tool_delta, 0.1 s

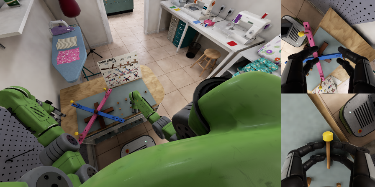R -44 880 350, -1 100 0, -19 0 -98, 16, tips 18 -16 131, 18 16 130, -18 16 130, -18 -16 130. L -539 601 192, 0 100 0, -87 0 49, 50, tips 18 33 146, 18 -33 147, -18 -33 147, -18 33 146. Base. Camera 887, 0 86 51, 100 0 0

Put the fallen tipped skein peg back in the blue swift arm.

R500500503500500500499t500500500i500500500m500500499r500500500 L500500500500500500499t500500500i500500500m500500500r500500500 B500500500
